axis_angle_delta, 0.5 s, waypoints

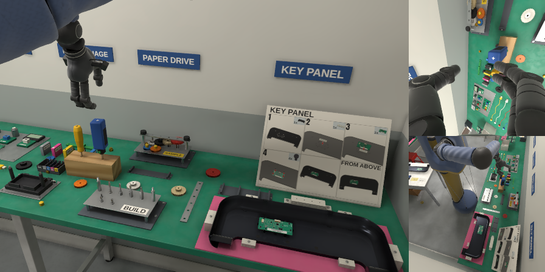R 675 -5 330, 50 19 -84, -85 -10 -53, 72, tips 0 -48 176, 15 46 178, -15 47 178. Base. Camera -143 -681 680, 84 29 -45, 33 -94 2

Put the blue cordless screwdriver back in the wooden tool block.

done
